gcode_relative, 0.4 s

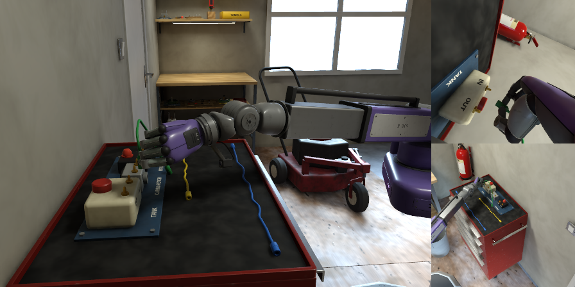R 688 656 117, 94 17 -29, -15 99 7, 0, tips 19 37 104, 19 57 104, 7 33 70, -8 29 64, -17 31 56. Camera 334 1229 363, 30 -90 -31, -95 -32 -1

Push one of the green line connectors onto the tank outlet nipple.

G91 G1 X27.5 Y-6.9 Z-10.4 A-0.1 B-0.2 C2.8 S0.3
